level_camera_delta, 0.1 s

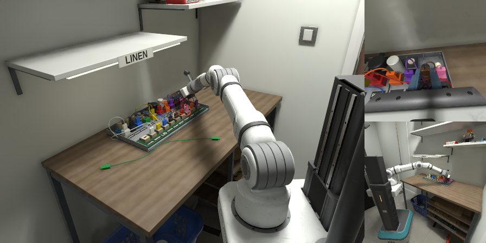R -50 583 1401, -65 57 50, 61 0 80, 21. Base. Camera 651, -2 47 88, 100 4 0

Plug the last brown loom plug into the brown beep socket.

R499515500499500499479 B500500500
